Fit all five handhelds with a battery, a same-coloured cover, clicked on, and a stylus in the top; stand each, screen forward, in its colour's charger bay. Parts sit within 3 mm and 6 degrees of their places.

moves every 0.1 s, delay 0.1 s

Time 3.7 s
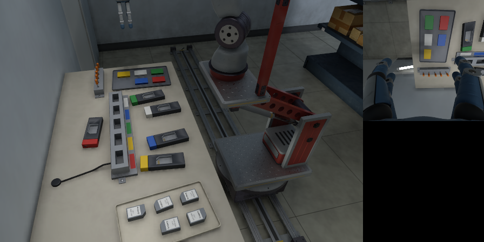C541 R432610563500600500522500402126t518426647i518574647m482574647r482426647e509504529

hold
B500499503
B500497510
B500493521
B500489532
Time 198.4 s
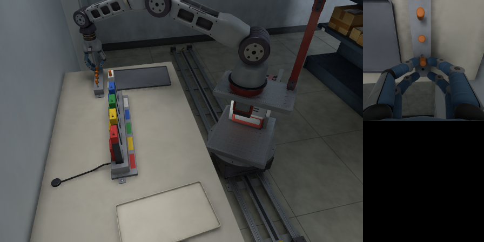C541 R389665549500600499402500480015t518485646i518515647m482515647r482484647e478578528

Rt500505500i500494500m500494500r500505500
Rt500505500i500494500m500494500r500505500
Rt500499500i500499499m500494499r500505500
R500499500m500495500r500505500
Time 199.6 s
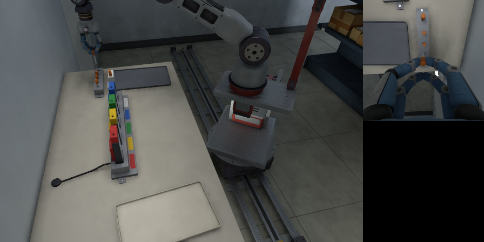C541 R393637542499600500402499480005t518489646i518510646m482504646r482494645e484563524

R527474444
R528477442500500501500
R528479442
R528479442500500501500
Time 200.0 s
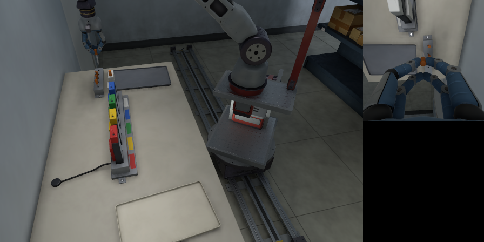C541 R404627518498600501402498480005t518489646i518510646m482504646r482494645e496544512

R527480442
R527480442
R527481442500499500500
R528483442
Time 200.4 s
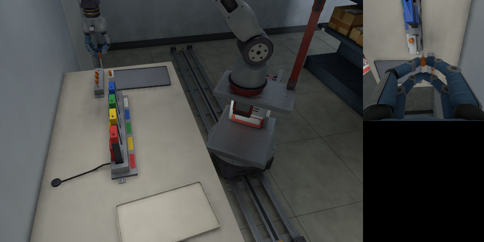C541 R417617491496600501402497480005t518489646i518510646m482504646r482494645e511530498

R527491443500500501500
R524500448
R517510463
R509517480
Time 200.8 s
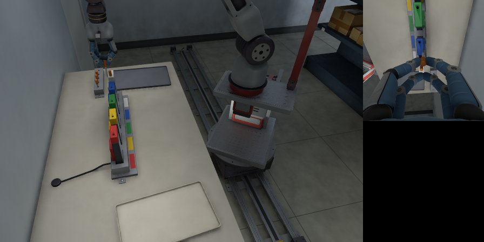C541 R427615471495600502402496480005t518489646i518510646m482504646r482494645e518526492

R504517493
R501510498
R500504500
hold
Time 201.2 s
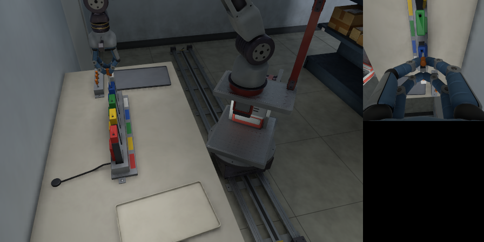C541 R428621468496600501402496480005t518489646i518510646m482504646r482494645e518526490

R500500500
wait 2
R501502499500500499500
R501504499499500498500
R501506499
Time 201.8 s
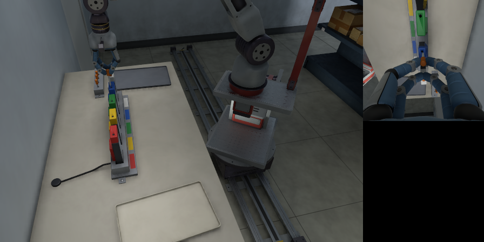C541 R429622468497600501402497480005t518489646i518510646m482504646r482494645e518526490

R501506500
R501507500
R500509500
R500513500
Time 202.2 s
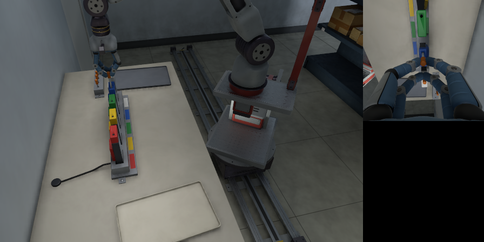C541 R429624467497600500402497480005t518489646i518510646m482504646r482494645e517527489

R500518500
R500523500
R500525500
R500521500
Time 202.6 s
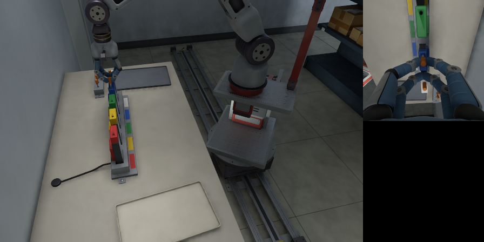C541 R429631467497600500402497480005t518489646i518510646m482504646r482494645e515529489

R500516500
hold
R500505500
hold
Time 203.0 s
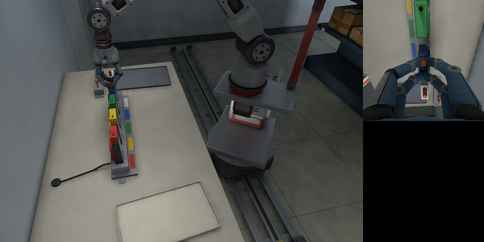C541 R429635467497600500402497480006t518489646i518511646m482504646r482494646e513530488

hold
R500502500t500513494i500480491m500482490r500518491
R500501500t500501500i500499500m500499500r500501500
R500501500t500499500i500501500m500501500r500499500
R500501500
Rt500500499i500500499m500500499r500500499
Rt500499499m500500499r500500499
Rt500495500i500504500m500504500r500496500
R500499500t500491500i500508500m500511500r500491500
R500492500m500512501r500491501
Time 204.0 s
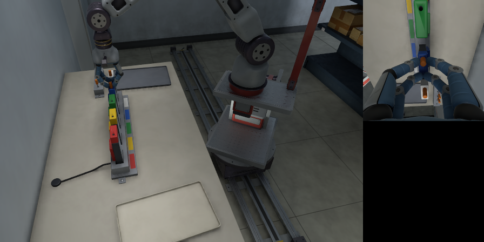C541 R429636467497600500402498480012t518486646i518514646m482507646r482491646e513530488

R499483501t500497500i500503500
R495474510t500501500r500496500
R489471521r500498500
R481482538
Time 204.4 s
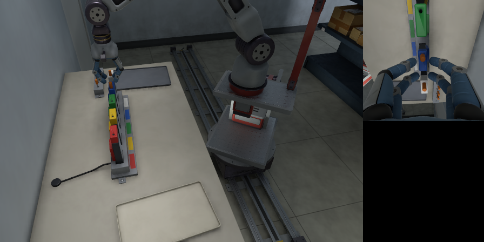C541 R428629469497600500402497480024t518479646i518520646m482518647r482482646e514529489

R474499550500500499500t500501501
R470510557
R470512558
R470513558500500500500
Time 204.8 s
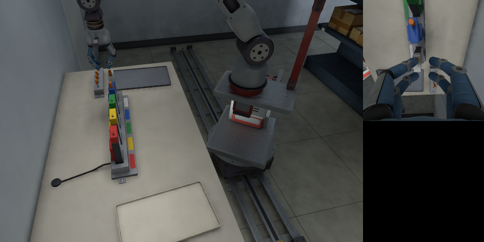C541 R418626488498600500402498480023t518481647i518519646m482519647r482482646e508532497

R470514557500500499500
R470514557
R471515557
R472520555500500500500
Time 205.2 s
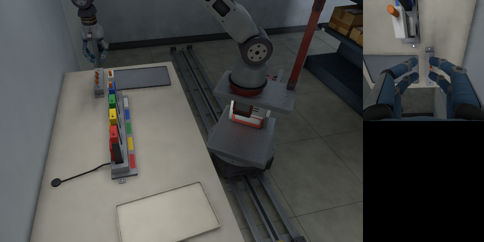C541 R405632512500600500402500480022t518481647i518519646m482519647r482482646e497543508

R473527551
R477536543
R483542533
R490538519
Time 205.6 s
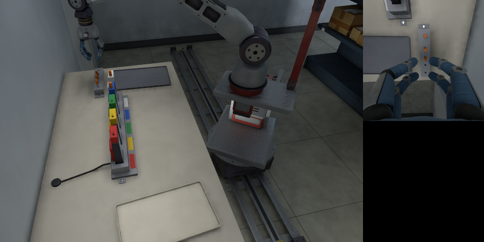C541 R394643533500600499402500480022t518481647i518519646m482519647r482482646e485559519

R495528509
R498517502
R500511500
R500504499500500500500
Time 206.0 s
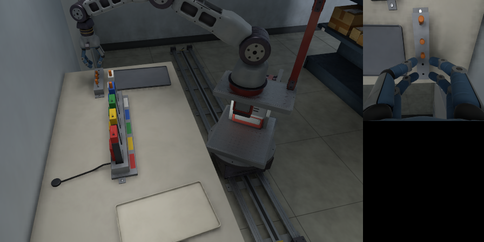C541 R391656539500600499402500480022t518481647i518519646m482519647r482482646e481567522

hold
R500500500
hold
R500501500
R501505500
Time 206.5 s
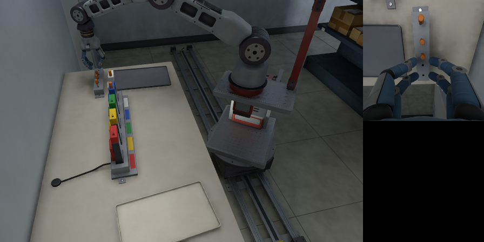C541 R391657538500600499402500480022t518481647i518519646m482519647r482482646e481568522

R501511500
R501516501
R500518501
R500514501
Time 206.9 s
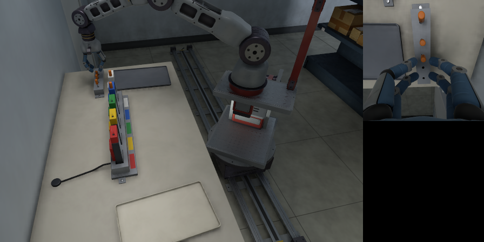C541 R392662539500600499402500480022t518481647i518519646m482519647r482482646e480569522

R500509500
R500504500
hold
hold
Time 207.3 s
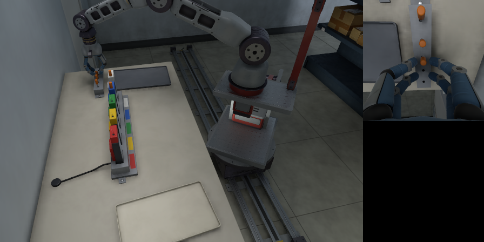C541 R392665539500600499402500480022t518481647i518519646m482519647r482482646e480571522

Rt501503500i500499501m500498500r500501501
R500499500t501506500i500496501m500495500r500504501
Rt500506500i500495500m500495500
Rt500506500i500494500m500495500r500506500
Rt500506500i500494500m500495500r500506500
Rt500506500i500494500m500495500r500506500
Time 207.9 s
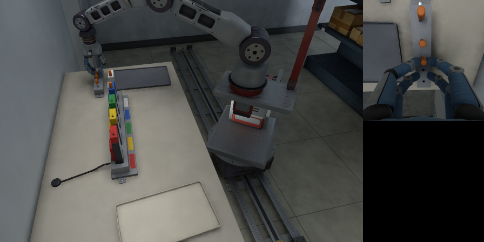C541 R392665539500600499402500480011t518488647i518515647m482514647r482485647e480571522

Rt500501499i500499499m500494499r500506499
R500499500t500500499m500494500r500506500
R500493500m500495500r500505500
R500482500t500509497i500489496m500493497r500507496
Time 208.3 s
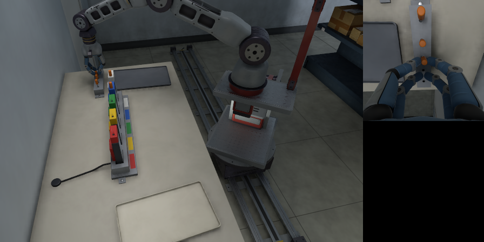C541 R392665539500600499402500480010t519489647i518514647m482508646r482492647e480571522

R500465500t500519492i500475489m500480488r500521488
R501450498t500527485i500463479m500469478r500532477
R506445487t500527484i500461476m500467476r500534476
R512448473m500468477
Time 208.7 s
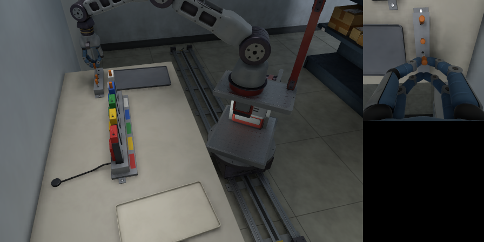C541 R392652539500600499402500480006t519491647i518513647m482505645r482495646e482565522

R519458459r500533477
R523469450499500500500
R525477444
R526480442499500500500
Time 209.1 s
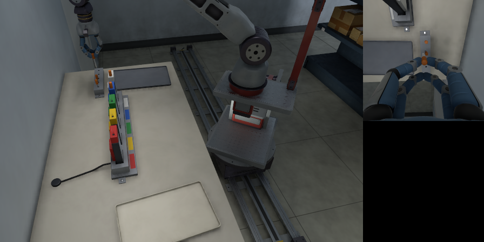C541 R399634523499600499402499479005t519492646i518513647m482504645r482495645e491550514

R526482442499500500500
R526482442
R526482442498500501500
R526482442
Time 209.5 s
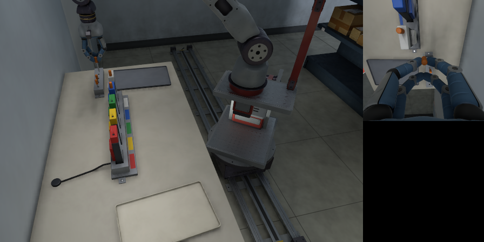C541 R410626499499600498402499480005t519492646i518513647m482504645r482495645e502537502

R526482443
R525483442499500500500
R526483442
R526486442498500500500
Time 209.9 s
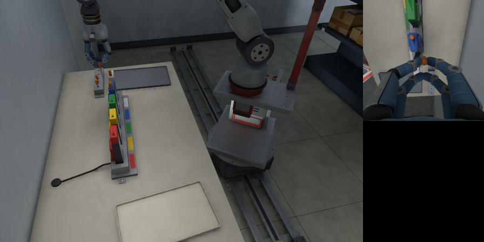C541 R421618474497600497402497480005t519492646i518513647m482504645r482495645e513529493

R525494444
R522504449
R515513464
R508518482
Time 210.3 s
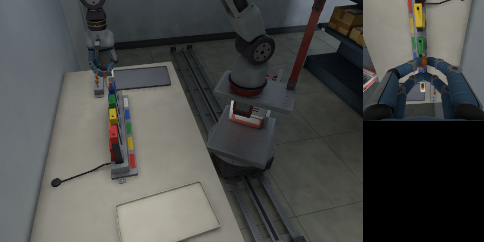C541 R433616449497600495402496480005t519492646i518513647m482504645r482495645e520526483

R502516494
R501510498
hold
R500501500
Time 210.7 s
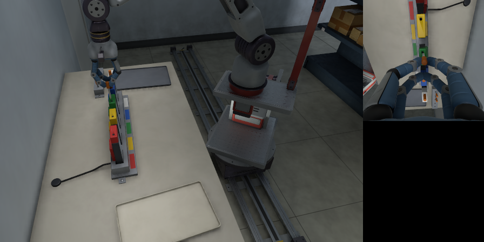C541 R434621446497600495402497480005t519492646i518513647m482504645r482495645e519527482

hold
hold
R501502501
R502505501499500501500
R501506500
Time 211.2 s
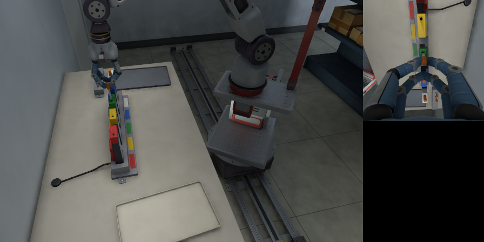C541 R434622446497600495402496480005t519492646i518513647m482504645r482495645e519527482

R501506500
R500507500
R500509500
R500514500
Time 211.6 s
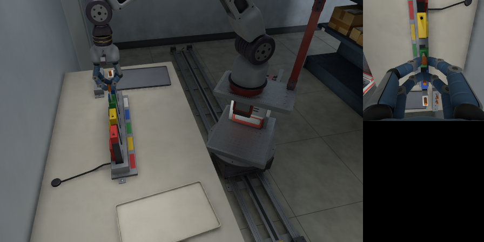C541 R434625446497600494402495480005t519492646i518513646m482504645r482495645e519527482

R500518500
R500523500
R500525500
R500521500
